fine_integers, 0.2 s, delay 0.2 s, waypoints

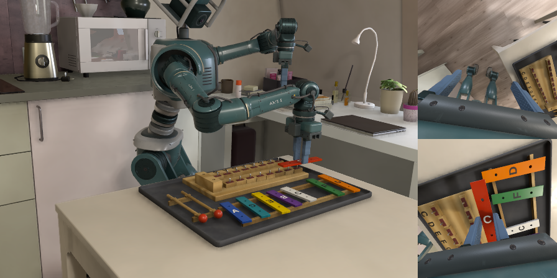R 473 -382 935, 0 0 -100, 63 -78 0, 26. L 416 2 1113, 0 0 -100, 0 -100 0, 110. Base. Camera 369 -1697 1334, -13 96 -26, 99 14 2
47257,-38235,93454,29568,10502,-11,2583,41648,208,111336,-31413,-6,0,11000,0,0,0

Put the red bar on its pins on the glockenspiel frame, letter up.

46822,-36417,93423,30873,5612,-20,1803,41655,206,111330,-31414,-5,-2,11000,-6,9,0
